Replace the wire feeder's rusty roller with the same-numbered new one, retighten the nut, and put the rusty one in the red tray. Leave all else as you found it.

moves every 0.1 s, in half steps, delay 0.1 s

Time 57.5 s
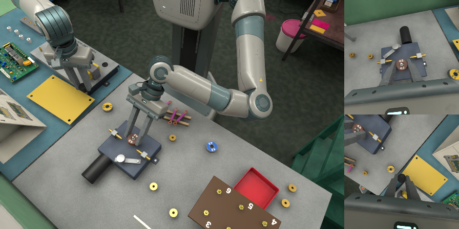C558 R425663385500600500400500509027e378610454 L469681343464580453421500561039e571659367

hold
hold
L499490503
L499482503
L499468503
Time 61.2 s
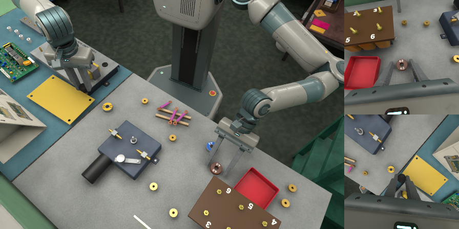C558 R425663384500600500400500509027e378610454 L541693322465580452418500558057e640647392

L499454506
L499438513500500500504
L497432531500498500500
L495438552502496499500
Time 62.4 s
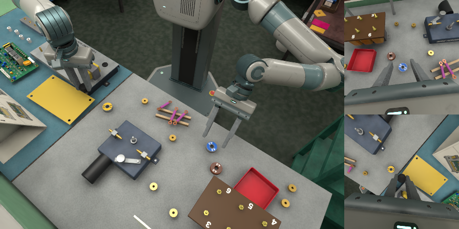C558 R425663384500600500400500509027e378610454 L539679342469582452416500554061e640643390

hold
L499508503500500500494
L498522501
L498538501
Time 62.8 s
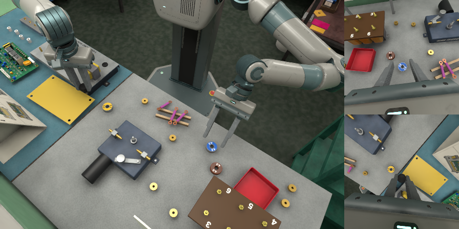C558 R425663385500600500400500509027e378610454 L539680342469582452416500554055e640644391

L498548501500502500500e506510508
L499550503
L499546503
L499534503
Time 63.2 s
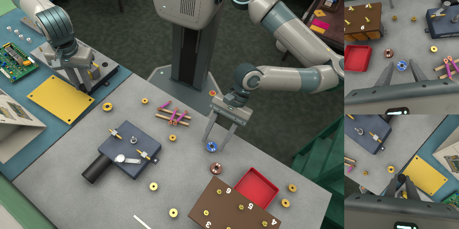C558 R425663384500600500400500509027e378610454 L539689342469583453416500555055e641645393

L499524503
L499512503
L499504503
hold
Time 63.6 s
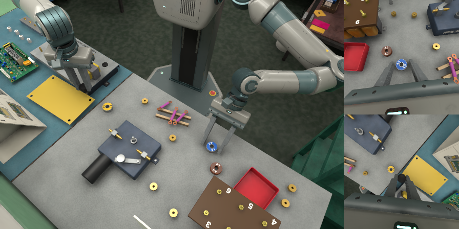C558 R425663384500600500400500509027e378610454 L539693342469583453416500555055e642647393

L499498503500500500460
L499498503500500500460
L499498503500500500460
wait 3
L501486502
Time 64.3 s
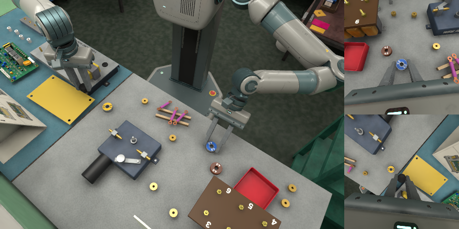C558 R425663385500600500400500509027e378610454 L539693342469583453416500555040e642647393

L498470501
L494444502
L482426503
L456420504498498501500
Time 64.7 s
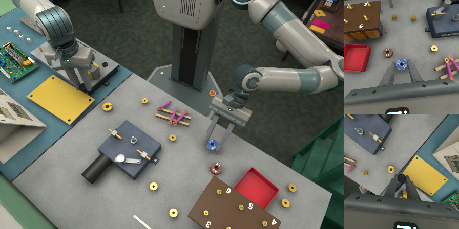C558 R425663384500600500400500509027e378610454 L538685342469583453416500555040e640645391

L429424503
L403432504500496500500
L387442503500496500500
L377454505500494500500
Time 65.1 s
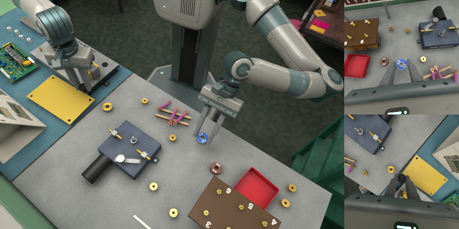C558 R425663384500600500400500509027e378610454 L523673342470583452415499553040e622649378

L372468506e347514433
L371482507498496501500e350506445
L370490505497496499500e365486452
L370496505498496501500e369478462
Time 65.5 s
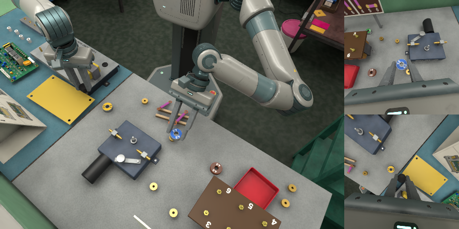C558 R425663384500600500400500509027e378610454 L500670343471583451414500551040e595650368

L371496504498496501500e375464467
L374498504500496500500e381470475
L384500505498496501500e388480485
L410508504
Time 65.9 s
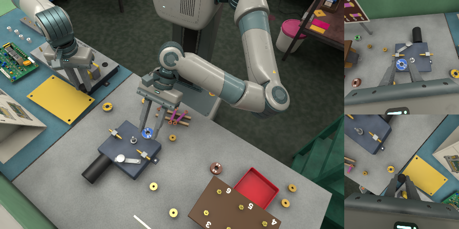C558 R425663385500600500400500509027e378610454 L475670343473583450412501548040e573644363

L441514502499498503500
L472516502
L491514501
L499508503
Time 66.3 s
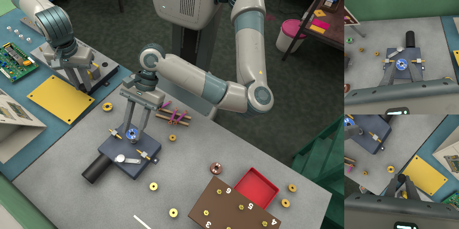C558 R425663385500600500400500509027e378610454 L469673343473582450412500547040e566646363

hold
L501498502
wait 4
L503496501
hold
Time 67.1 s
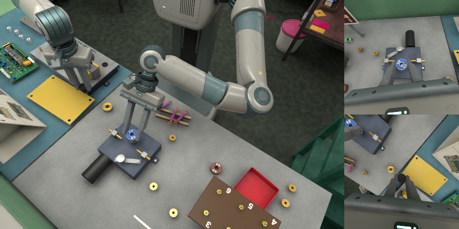C558 R425663385500600500400500509027e378610454 L469673343473582450412500547040e566646363

hold
hold
L501504502
L501510502
L502520503500498500500
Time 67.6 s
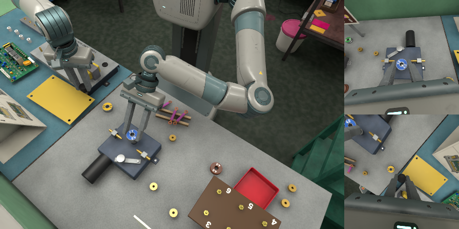C558 R425663385500600500400500509027e378610454 L469674343473582450412500547040e566647363

L502524503
L502528503
L501526502
L501520502
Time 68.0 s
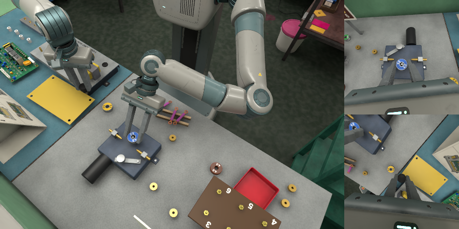C558 R425663385500600500400500509027e378610454 L469679343473582450412499547040e567650364

L501516502
hold
L501502502
hold
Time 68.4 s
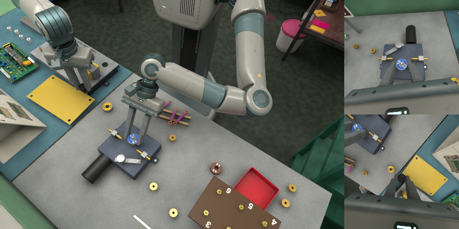C558 R425663385500600500400500509027e378610454 L469681343473582450412500547040e567651364

hold
L501500502500500500512
hold
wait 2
L501492502
